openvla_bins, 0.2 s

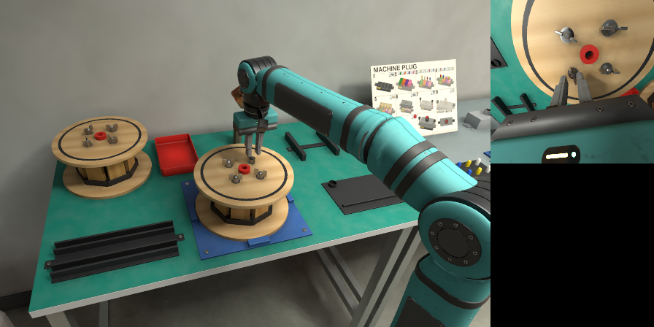R 23 -36 966, -4 80 60, -92 20 -33, 18. Camera 728, 5 -80 -60

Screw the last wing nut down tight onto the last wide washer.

127 131 130 128 128 128 42
